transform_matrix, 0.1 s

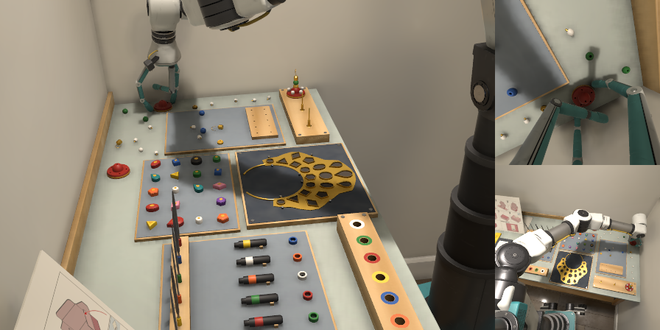R -595 -594 10, -15 -7 -99, -90 -41 17, 76, tips 0 53 155, 35 20 199, -35 20 199. Base. Camera 787 -716 658, -83 21 -53, 27 96 -4
matrix: 0.416 -0.897 -0.151 -0.595 -0.909 -0.410 -0.069 -0.594 -0.001 0.166 -0.986 0.010; gripper: 0.076; thumb: 0.000 0.053 0.155; index: 0.035 0.020 0.199; middle: -0.035 0.020 0.199
base: 0.000 0.000 0.000

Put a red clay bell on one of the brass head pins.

matrix: 0.416 -0.897 -0.151 -0.595 -0.909 -0.410 -0.069 -0.594 0.000 0.166 -0.986 0.010; gripper: 0.072; index: 0.031 0.018 0.199; middle: -0.031 0.018 0.199
